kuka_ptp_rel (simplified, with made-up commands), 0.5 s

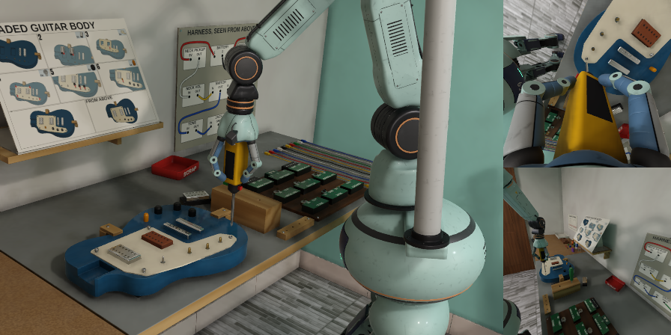R joints -21 6 126 -5 42 49, 335 125 162, 1 -1 -100, 91 -42 1, 39, tips 0 -26 144, 25 13 145, -26 12 145. Torso joints 290. Base. Camera 53 1299 626, 19 -92 -34, -97 -23 7

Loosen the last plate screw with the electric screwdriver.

PTP_REL {A1 -0.25, A2 2.11, A3 1.50, A4 -0.76, A5 -4.05, A6 1.04}
GRIP(24.6)
